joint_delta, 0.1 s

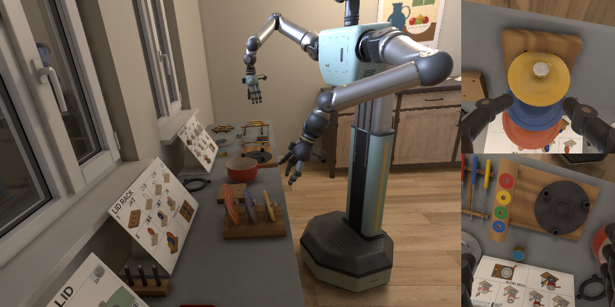R joints -30 128 21 121 -61 20 53, 439 -370 377, 0 0 -100, 0 100 0, 126, tips 0 -75 145, 23 74 147, 0 74 147, -23 74 147. L joints 65 71 -86 108 -47 -22 12, 550 355 207, 43 -10 -90, 25 97 1, 49, tips 0 34 145, 23 -101 131, 0 -32 146, -23 -98 133. Torso joints 852. Base. Camera 936 1177 686, -19 -91 -37, -96 24 -11

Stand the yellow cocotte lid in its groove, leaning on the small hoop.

R499501500499501500500500 L513529514547465502527500t500500500i500498498m500500500r500495495 B500500500
